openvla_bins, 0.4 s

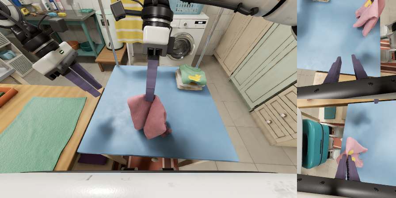R 3 -8 304, -8 89 45, 2 -45 89, 5. L -204 -36 392, 42 57 70, 19 70 -69, 35. Base. Head 0 52. Camera 1228, 0 -61 -79

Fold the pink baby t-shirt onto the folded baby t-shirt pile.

128 144 146 128 128 128 14 128 128 128 128 128 128 70 128 128 128 128 128
